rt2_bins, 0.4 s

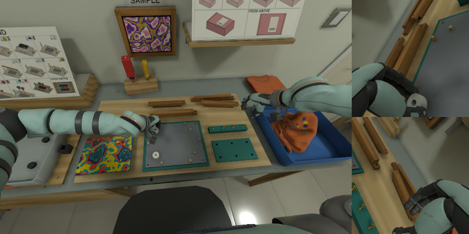R 421 -330 169, 0 0 -100, 94 34 0, 32, tips 12 17 104, 18 62 105, 3 62 105. L 433 55 57, 0 0 -100, -86 50 0, 20, tips 13 -23 104, 18 -54 106, 4 -56 106. Base. Camera 124 -8 580, 58 -5 -81, -8 -100 1

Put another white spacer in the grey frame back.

0 128 128 128 128 128 128 154 128 128 128 128 128 128 128 128 128 128 128 123 128 128 128 239 128 128 128 128 128 128 128 128 128 128 128 128
